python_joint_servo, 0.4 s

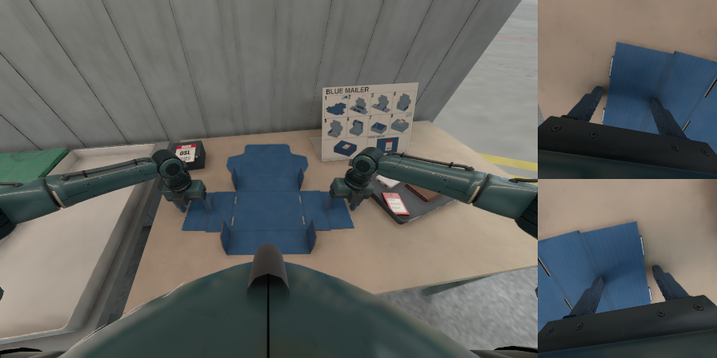R joints 67 50 -88 93 78 -73 43, 466 -250 16, -1 7 -100, 1 -100 -7, 80. L joints 66 51 -87 95 76 -73 46, 460 252 15, 1 -6 -100, 1 -100 6, 80. Torso joints 410. Base. Head 0 47. Camera 108 0 538, 68 0 -73, 0 -100 0
right.servo_j([1.178, 0.871, -1.540, 1.616, 1.360, -1.273, 0.748])
right.gripper.move(0.080)
left.servo_j([1.158, 0.891, -1.524, 1.656, 1.323, -1.275, 0.794])
left.gripper.move(0.080)
torso.move(0.410)
base.move(0.000, 0.000, 0.000)
head.move(-0.002, 0.819)

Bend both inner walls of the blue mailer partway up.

right.servo_j([1.175, 0.840, -1.539, 1.623, 1.350, -1.279, 0.786])
left.servo_j([1.175, 0.865, -1.549, 1.665, 1.326, -1.266, 0.833])
